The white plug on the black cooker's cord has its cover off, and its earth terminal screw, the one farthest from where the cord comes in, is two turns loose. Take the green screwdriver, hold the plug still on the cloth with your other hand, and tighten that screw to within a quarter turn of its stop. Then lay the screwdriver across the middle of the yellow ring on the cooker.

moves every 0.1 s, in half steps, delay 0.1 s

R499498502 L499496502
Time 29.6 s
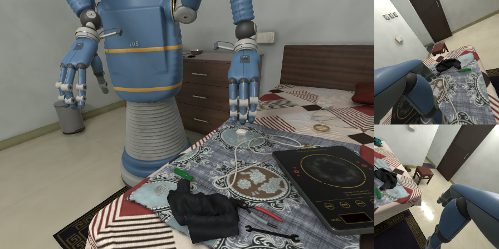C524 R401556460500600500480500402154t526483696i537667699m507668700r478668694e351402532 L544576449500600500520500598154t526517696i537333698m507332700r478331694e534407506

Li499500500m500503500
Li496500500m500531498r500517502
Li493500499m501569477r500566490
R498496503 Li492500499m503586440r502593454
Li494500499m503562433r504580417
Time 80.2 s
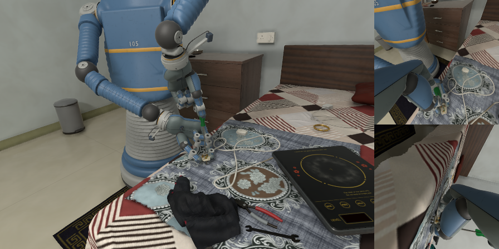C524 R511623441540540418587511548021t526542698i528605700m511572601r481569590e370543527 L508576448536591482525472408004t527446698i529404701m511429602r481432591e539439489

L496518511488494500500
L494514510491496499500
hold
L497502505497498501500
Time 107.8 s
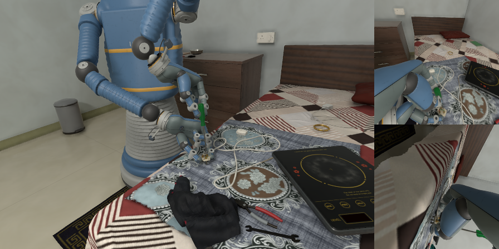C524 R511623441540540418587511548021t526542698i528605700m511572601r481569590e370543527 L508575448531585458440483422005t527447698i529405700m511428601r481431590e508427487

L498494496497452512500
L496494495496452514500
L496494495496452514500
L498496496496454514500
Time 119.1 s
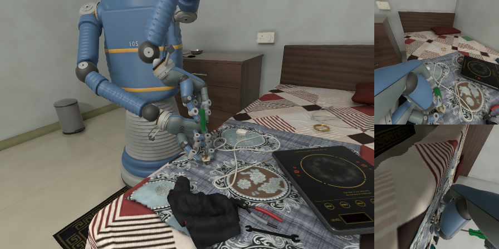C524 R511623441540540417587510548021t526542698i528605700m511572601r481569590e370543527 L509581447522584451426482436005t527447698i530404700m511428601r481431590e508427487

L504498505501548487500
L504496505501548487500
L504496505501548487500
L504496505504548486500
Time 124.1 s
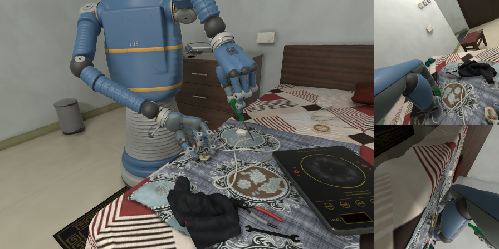C524 R509620445540539417587510547037t527531698i527618700m511570620r481565606e368536522 L543566432519598493474512596004t525446698i529404701m511428601r481431590e484408500

R455446582 L570522455511522453500t503487497
R452446590 L567526456509522452500
R449446596 L569530457507522451500
R451446597e465420473 L569534457506522450500
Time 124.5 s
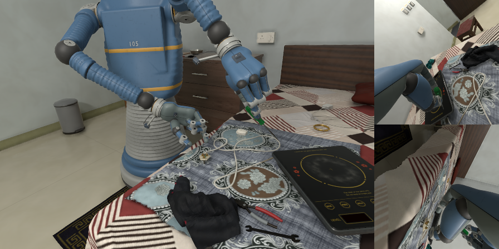C524 R503611458541539417587510548037t527531698i527618700m511570620r481565606e362517512 L556570425542591497488508599004t526446698i529404701m511428601r481431590e473421494

R451446597e466430478 L568538458503522451500
R453446598e468438484 L568542458501522450500
R454448596e469442486 L569546461500522452500
R459450587e471452490 L569548461498524451500
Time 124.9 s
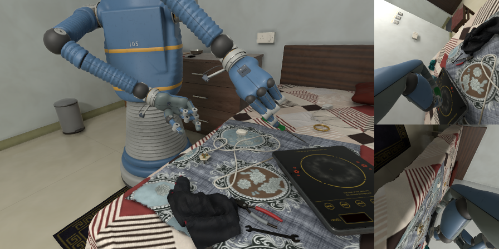C524 R495604473540539417587510548037t527531698i527618700m511570620r481565606e356504508 L569575417563578495502506600004t527446698i529404701m511428601r481431590e462443488

R465456577 L569552461497524450500
R472466560 L569556461495526449500e481710496
R479474544 L569558461494524450500e503708502
R489482526 L570562462491524451500e524696507
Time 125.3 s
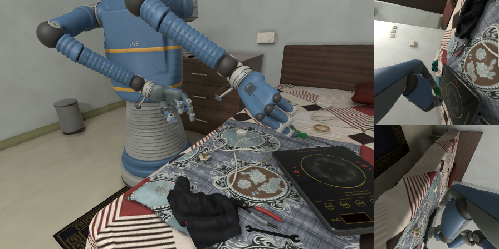C524 R489597485540540418587511548037t527531698i527618700m511570620r481565606e352497506 L582582410579559486515503599004t527446698i529404701m511428601r481431590e456472485

L571568465491524451500e541694512
L562582473492522458500e547690523
L549592482491518467500e548680532
L527592493493512480500e544646532
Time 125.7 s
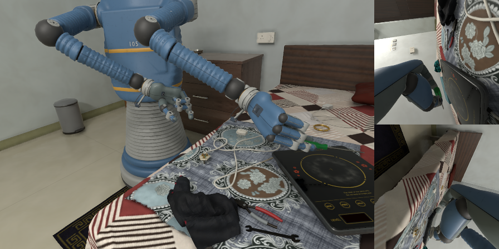C524 R488596487540540417587511548037t527531698i527618700m511570620r481565606e351495506 L593592403589539476526501597004t527446698i529404701m511428601r481431590e460500486

L513580501495508488500
L501562505
L499546506
L499528506
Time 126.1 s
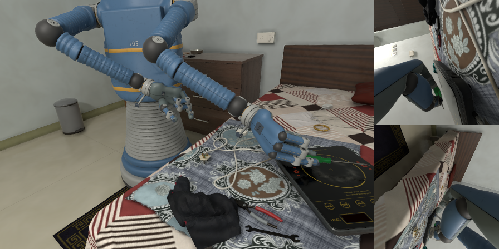C524 R488596487540540417587511548037t527531698i527618700m511570620r481565606e351495506 L596605402590532472530501595004t527446698i529404701m511428601r481431590e465518490

hold
R499496502
hold
hold
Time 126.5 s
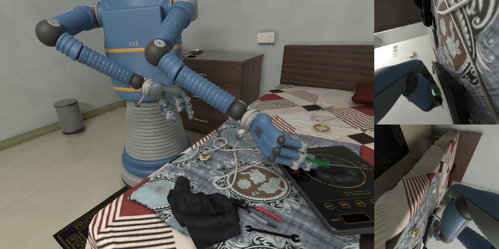C524 R488596487540540417587511548037t527531698i527618700m511570620r481565606e351495506 L596608402590532471530501595004t527446698i529404701m511428601r481431590e466521491

hold
hold
R500500500 L499494502
hold
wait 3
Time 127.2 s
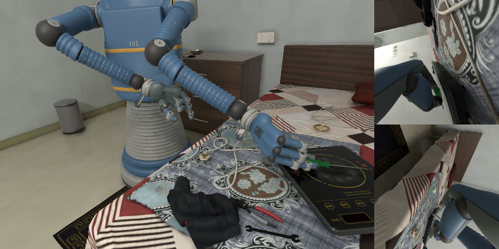C524 R489596487540540417587511548037t527531698i527618700m511570620r481565606e351496506 L596608402590532471531501595004t527446698i529404701m511428601r481431590e467521491

hold
L499498502
L499500502
L499502502
L499504502
L499504502
L499504502
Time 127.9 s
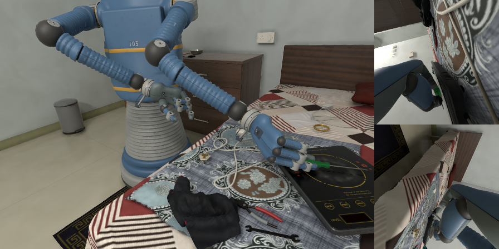C524 R489596487540540417587511548037t527531698i527618700m511570620r481565606e351496506 L596609402590532471531501595004t527446698i529404701m511428601r481431590e467522491

L499502502
L499494502
L499494502
hold
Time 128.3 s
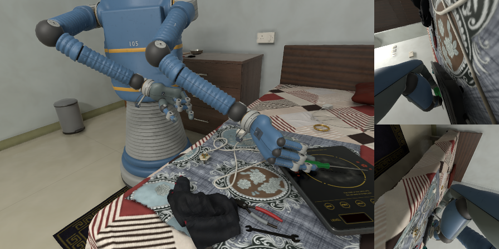C524 R488596487540540417587511548037t527531698i527618700m511570620r481565606e351496506 L596609402590532471531501595004t526446698i529404701m511428601r481431590e467522491

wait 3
Lt502488497
Lt501494499i501505499
L498494503t500501500i500499500
Lt500502500i500498500
Lt500503500i499497500
Lt500503500i499497500
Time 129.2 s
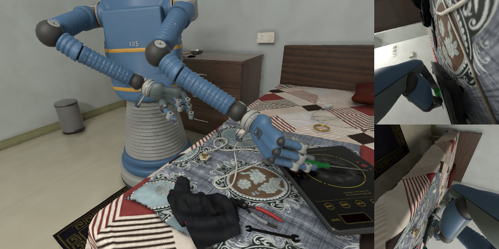C524 R489596487540540417587511548037t527531698i527618700m511570620r481565606e351496506 L596609402590532471531501595007t526448698i529402701m511428601r481431590e467522491

Lt501508499i499492499m500502504r500502505
Lt500515500i498486499m500501507r500502508
Lt500517500i498483499m500501513r500502508
Lm500501510r500501509
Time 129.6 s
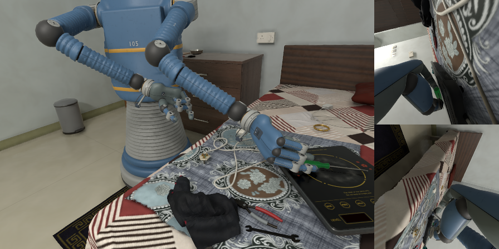C524 R489596487540540417587511548037t527531698i527618700m511570620r481565606e351496506 L596609402590532471531501595023t526459698i528391700m511429606r481433596e467522491

Lm499499507r500502508
Lm499500504r500502507
Lm500500504
Lm500500503
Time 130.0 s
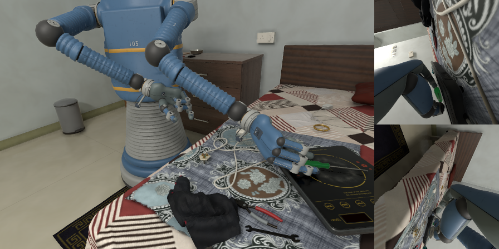C524 R489596487540540417587511548037t527531698i527618700m511570620r481565606e351496506 L596609402590532471531501595036t526468698i527381700m511430616r482436605e467522491

Lm500500503
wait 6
L499484502
L499468502
L496442502
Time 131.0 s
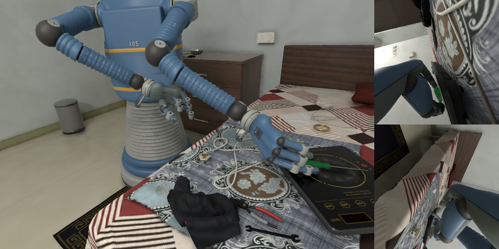C524 R489596487540540417587511548037t527531698i527618700m511570620r481565606e351496506 L596609402590532471531501595036t526468698i527381700m511430619r482436606e467522491

L494418506502502501500
L480414519502512504500
L461428535507526508500
L443456550509538512500
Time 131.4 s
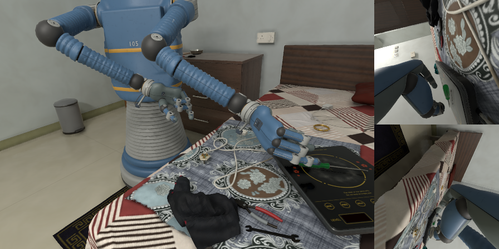C524 R489596487540539417587511548037t527531698i527618700m511570620r481565606e351496506 L595598402589532469533501594036t526468698i527381700m511430619r482436606e464514489

L435478557510544515500
L433490560512546516500e510496494
L431494559514548515500e515508497
L431496559514548515500
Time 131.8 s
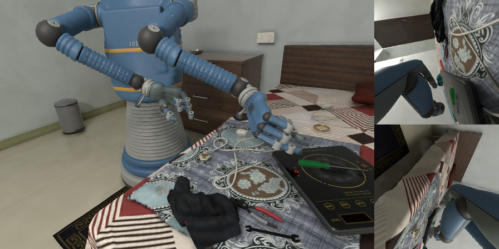C524 R489596487540539417587511548037t527531698i527618700m511570620r481565606e351496506 L584593409578540451554500584036t526468698i527381700m511430619r482436606e462508487

L431496560517548514500
L431496560517548514500
L432496558518548513500
L433496556519548511500
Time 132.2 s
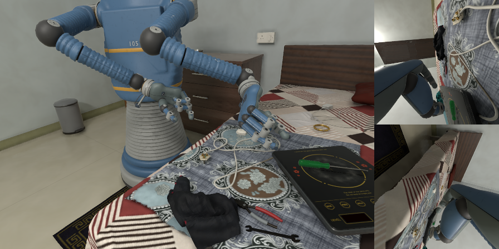C524 R489596487540540417587511548037t527531698i527618700m511570620r481565606e351496506 L572593418559550436574498567036t526468698i527381700m511430619r482436606e465510487

L433496556517548510500e529534503
L432494553518550508500
L431494555518550508500
L432494553519550507500
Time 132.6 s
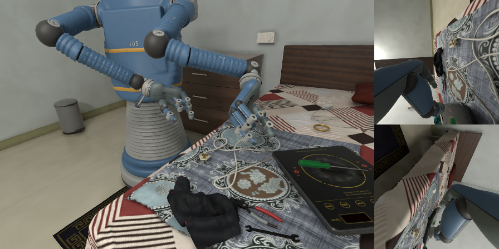C524 R489596487540540417587511548037t527531698i527618700m511570620r481565606e351496506 L560593426538559429589496545036t526468698i527381700m511430619r482436606e468513487

L431496552520550505500e521518500
L432496551521550503500e522490490
L433496549521550503500e527438469
L431492548521550500500e529408461
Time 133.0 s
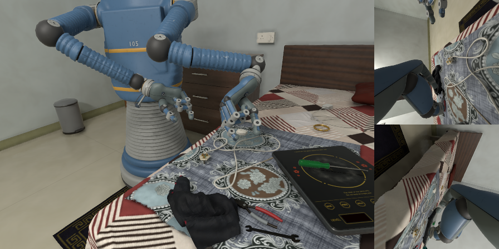C524 R489596487540540417587511548037t527531698i527618700m511570620r481565606e351496506 L548594434518567428598494519036t526468698i527381700m511430619r482436606e470516488

L428492549521550500500e524402463
L425492549522550499500e508416474
L426492548524550498500e497436485
L426492548524550495500e486446492
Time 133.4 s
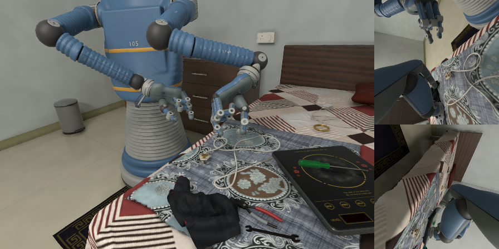C524 R489596487540540417587511548037t527531698i527618700m511570620r481565606e351496506 L536594442500573432599493492036t526468698i527381700m511430619r482436606e472503483

L427494546524550495500e480446495
L427506543522550494500e476446498
L424522535520548493500e478448499
L438546520516538493500e493456496
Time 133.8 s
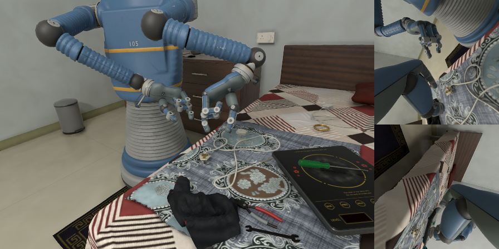C524 R488596487540539417587511548037t527531698i527618700m511570620r481565606e351496506 L524594449485581443593492465036t526468698i527381700m511430619r482436606e468494482

L453570501512524495500e520462489
L473574487e541472485
L484564484e552472482
L491540488e542482487
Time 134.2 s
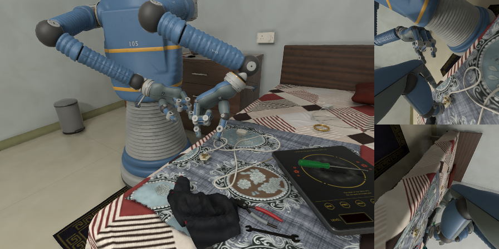C524 R488596487540540417587511548037t527531698i527618700m511570620r481565606e351496506 L515604451479585451586492449036t526468698i527381700m511430619r482436606e468487481

Le526488492
L496502500500500500500
hold
hold
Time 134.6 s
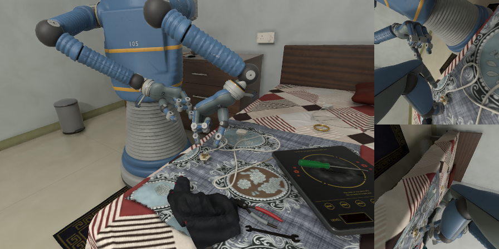C524 R488596487540540417587511548037t527531698i527618700m511570620r481565606e351496506 L514610449478585452585492449036t526468698i527381700m511430619r482436606e473484479

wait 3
L499498502
L501498503
hold
hold
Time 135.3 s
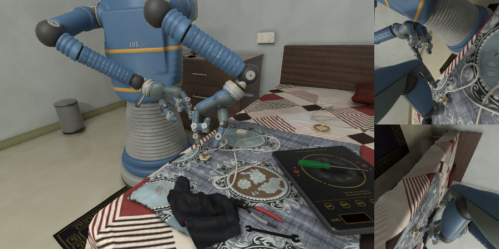C524 R489596487540540417587511548037t527531698i527618700m511570620r481565606e351496506 L514610449478585452585493449036t526468698i527381700m511430619r482436606e473484479

hold
L497502498500502500500
L497508494
L494518487500504500500
L493526484500504500500
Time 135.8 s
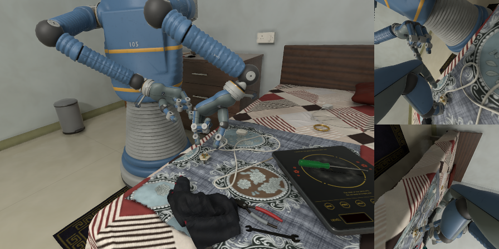C524 R489596487540540417587511548037t527531698i527618700m511570620r481565606e351496506 L514610449478585452585493448036t526468698i527381700m511430619r482436606e474484479

L490534481498504499500
L488538477
L488538477498502499500
L488534481
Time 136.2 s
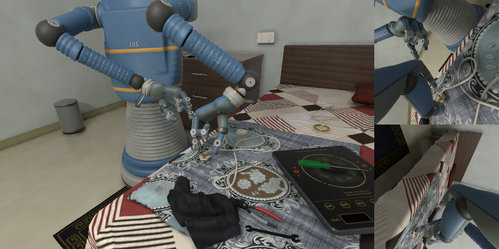C524 R489596487540540417587511548037t527531698i527618700m511570620r481565606e351496506 L513616446477585453584493446036t526468698i527381700m511430619r482436606e475488479

L490526485
L492518491
hold
L498502499
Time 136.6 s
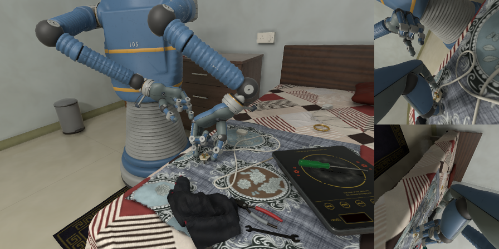C524 R489596487540540417587511548037t527531698i527618700m511570620r481565606e351496506 L511621443477585453584493446036t526468698i527381700m511430619r482436606e476491479

hold
Lt500493500i500504500
hold
Lt500493500i500505500
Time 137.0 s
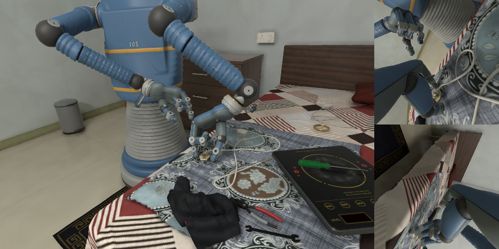C524 R488596487540540417587511548037t527531698i527618700m511570620r481565606e351496506 L511622442477585453584493446033t526465698i527382700m511430619r482436606e476492479

Lt500494500i500505500
Lt500495500i500505500
Lt500495500i501505500
Lt500496500i501506500
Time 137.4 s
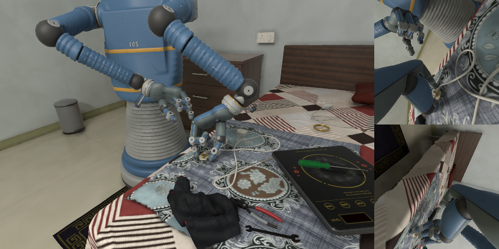C524 R488596487540540417587511548037t527531698i527618700m511570620r481565606e351496506 L511622442477585453584493446023t526457698i527386700m511430619r482436606e476492479

Lt500496500i501506500
Lt500496500i500506500
Lt500500499i500502500
Lt500497499i500505499m500500499r500500499
